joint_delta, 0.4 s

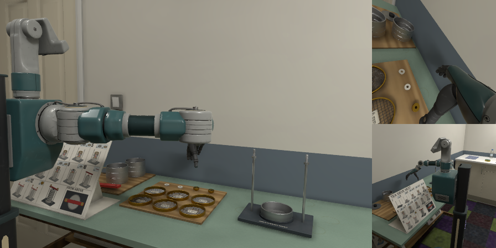R joints 92 80 -95 90 103 -51 -20, 550 -399 131, 1 1 -100, 90 44 2, 96, tips 15 -21 118, 21 114 119, 4 115 121, -12 115 117, -28 112 96. Torso joints 637. Base. Camera -577 -657 416, 96 25 -10, 25 -97 2

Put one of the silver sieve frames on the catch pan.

R477399522515489504506500t500500500i500501500m500500500r500500500l499501500 B500500500
